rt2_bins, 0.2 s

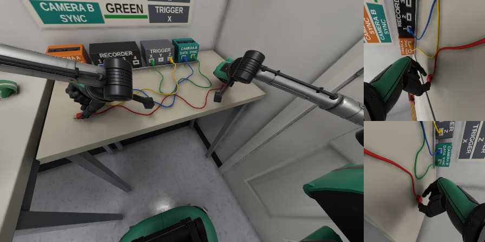R 579 -384 841, 23 -67 -71, 94 33 -1, 9, tips 15 29 123, 16 64 124, 6 43 74, -10 40 65, -21 39 59. L 527 148 841, -7 71 -70, -100 -10 0, 9, tips 16 -30 123, 16 -64 124, 6 -43 73, -10 -40 65, -21 -39 59. Base. Camera 212 -29 1137, 56 -26 -79, -31 -95 10

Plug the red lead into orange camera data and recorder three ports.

0 128 128 122 128 128 128 212 128 125 129 128 131 129 128 128 128 128 128 128 128 128 128 128 128 122 128 128 128 229 128 129 129 128 127 129 128 128 128 128 128 128 128 128 128 128 128 128
